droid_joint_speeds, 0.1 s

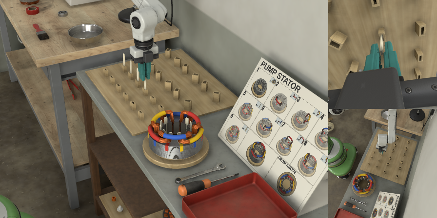R joints -40 91 124 113 -76 -59 20, 671 -59 92, -1 1 -100, -99 11 1, 10. Torso joints 531. Base. Camera -132 -1470 1007, 44 71 -55, 84 -54 -1

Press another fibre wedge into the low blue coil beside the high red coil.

[0.00, 0.00, 0.00, 0.00, 0.00, 0.00, 0.00, 1.00, 0.000, 0.000, 0.000, 0.00]
